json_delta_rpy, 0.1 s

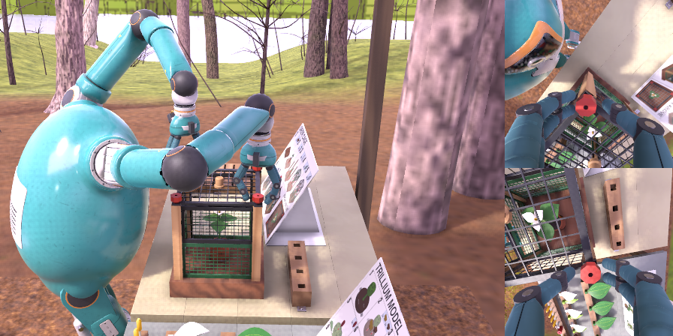R 329 -389 302, 0 0 -100, 81 -59 0, 39, tips 0 -29 146, 12 27 147, -12 27 146. L 245 -107 301, -1 0 -100, 99 15 -1, 38, tips 0 28 146, 12 -27 147, -12 -27 146. Base. Camera -314 -1575 974, 43 81 -40, 89 -46 2

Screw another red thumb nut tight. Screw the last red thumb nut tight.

{"right": {"rotation": {"roll": 0.2, "pitch": 0.2, "yaw": 12.2}, "grip": 0.13, "thumb": {"thumb_x": 0.0, "thumb_y": 4.3, "thumb_z": 0.4}, "index": {"index_x": 0.0, "index_y": -4.5, "index_z": 0.0}, "middle": {"middle_x": 0.0, "middle_y": -4.7, "middle_z": 0.0}}, "left": {"position": {"x": 0.1, "y": 0.7, "z": 0.3}, "rotation": {"roll": 0.1, "pitch": -0.2, "yaw": 12.3}, "grip": 0.13, "thumb": {"thumb_x": 0.0, "thumb_y": -4.0, "thumb_z": 0.0}, "index": {"index_x": 0.0, "index_y": 4.0, "index_z": 0.0}, "middle": {"middle_x": 0.0, "middle_y": 4.6, "middle_z": -0.4}}}
